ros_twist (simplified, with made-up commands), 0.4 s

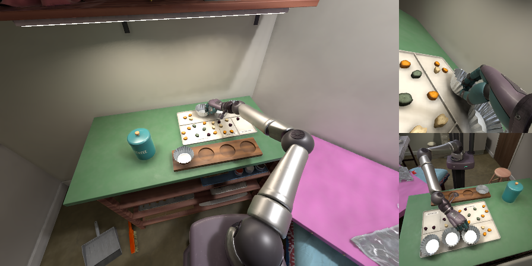R 780 57 54, 33 33 -88, 62 63 47, 0, tips 15 39 124, 23 53 125, 7 52 125, -9 41 58, -21 40 53. Base. Camera 23 149 690, 67 -3 -74, -5 -100 0

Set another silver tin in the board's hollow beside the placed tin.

twist: {linear: {x: -0.188, y: -0.010, z: 0.053}, angular: {x: 0.00, y: 0.00, z: 0.48}}
gripper: {position: 0.000}
thumb: {thumb_x: 0.000, thumb_y: 0.000, thumb_z: 0.000}
index: {index_x: 0.000, index_y: 0.000, index_z: 0.000}
middle: {middle_x: 0.000, middle_y: 0.000, middle_z: 0.000}
ring: {ring_x: -0.001, ring_y: 0.006, ring_z: -0.005}
little: {little_x: -0.001, little_y: 0.002, little_z: -0.004}
cmd_vel: {linear: {x: 0.000, y: 0.000}, angular: {z: 0.000}}
